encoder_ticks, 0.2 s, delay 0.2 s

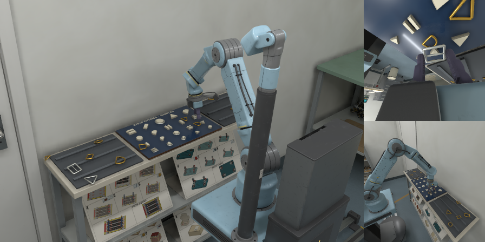R joints 11 35 -2 102 -24 58 -87, 536 -133 904, -13 -10 -99, 90 -44 -7, 39. Torso joints 478. Base. Camera -662 1002 1847, 65 -56 -51, -64 -77 3
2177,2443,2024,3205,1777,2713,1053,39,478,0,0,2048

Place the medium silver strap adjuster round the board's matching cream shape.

2177,2447,2127,3199,1819,2672,956,31,478,0,0,2048
